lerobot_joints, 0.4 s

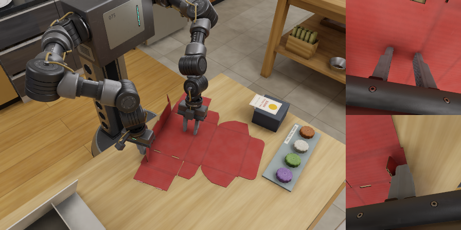R joints 108 42 -124 103 -62 10 42, 524 -324 51, 2 7 -100, -95 -30 -4, 0. L joints 98 -12 -121 64 -47 18 102, 580 -105 17, 8 -25 -96, 96 29 0, 35. Torso joints 657. Base. Camera 1062 -727 938, -47 50 -73, 76 65 -3
{"right_j1.pos": 108.5, "right_j2.pos": 42.0, "right_j3.pos": -123.8, "right_j4.pos": 102.6, "right_j5.pos": -62.4, "right_j6.pos": 9.7, "right_j7.pos": 41.6, "right_grip.pos": 0, "left_j1.pos": 97.6, "left_j2.pos": -12.3, "left_j3.pos": -121.0, "left_j4.pos": 64.2, "left_j5.pos": -47.1, "left_j6.pos": 17.9, "left_j7.pos": 101.5, "left_grip.pos": 32, "t1.pos": 657.2, "forward.pos": 0.0, "left.pos": 0.0, "turn_left.pos": 0.0}

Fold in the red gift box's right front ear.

{"right_j1.pos": 105.1, "right_j2.pos": 30.8, "right_j3.pos": -122.3, "right_j4.pos": 87.2, "right_j5.pos": -65.5, "right_j6.pos": 22.7, "right_j7.pos": 38.1, "right_grip.pos": 0, "left_j1.pos": 96.4, "left_j2.pos": -12.9, "left_j3.pos": -121.8, "left_j4.pos": 63.2, "left_j5.pos": -46.7, "left_j6.pos": 18.0, "left_j7.pos": 101.0, "left_grip.pos": 33, "t1.pos": 656.4, "forward.pos": -0.1, "left.pos": 0.0, "turn_left.pos": 0.0}
